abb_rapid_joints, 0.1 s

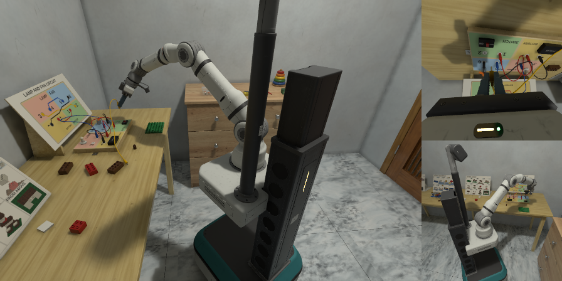R joints -17 44 68 37 51 -72, 735 317 146, 19 55 -81, -94 34 1, 10. Torso joints 358. Base. Camera -447 601 567, 68 -53 -51, -61 -79 0
MoveAbsJ [-17.1,43.8,68.3,36.9,51.2,-72.0], vmax, fine, tool0;
g_MoveTo 9.5;
Set_torso [358.3];
Set_base [0.0,0.0,0.0];

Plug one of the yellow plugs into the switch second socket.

MoveAbsJ [-17.6,47.7,68.9,43.7,43.5,-74.9], vmax, fine, tool0;
g_MoveTo 0.2;
Set_base [-0.2,0.0,0.0];
